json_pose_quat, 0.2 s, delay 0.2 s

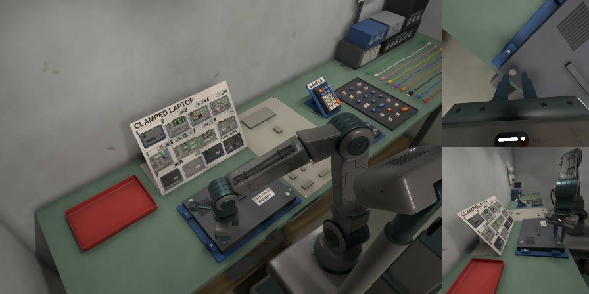R 261 341 84, 0 0 -100, 80 -60 0, 22. Base. Camera -131 597 986, 58 -37 -73, -56 -83 -2
{"arm": {"position": [0.261, 0.341, 0.084], "rotation": [0.000, 0.894, 0.447, 0.001], "gripper": 0.022}, "base": [0.000, 0.000, 0.000]}

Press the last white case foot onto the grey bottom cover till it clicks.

{"arm": {"position": [0.289, 0.304, 0.159], "rotation": [-0.001, 0.893, 0.451, 0.002], "gripper": 0.062}}
